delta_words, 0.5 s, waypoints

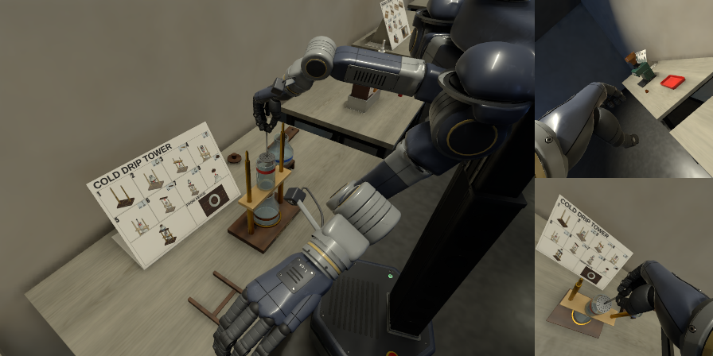R -3 433 697, -6 100 0, -79 -5 61, 5, tips 16 37 124, 21 57 126, 3 57 125, -12 73 122, -28 75 109. L -27 445 175, -39 88 -29, 68 48 55, 74, tips 15 -2 124, 21 -91 126, 4 -92 125, -12 -92 122, -28 -93 107. Base. Camera 794, 0 66 75, 100 0 0

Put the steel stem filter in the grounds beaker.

R left 1 down 22 near 2 tipleft 1 close 5t499508498i500497499m501495498r500501500l500500500 L close 1t500500500i500500500r500500500l500499500 B500500500
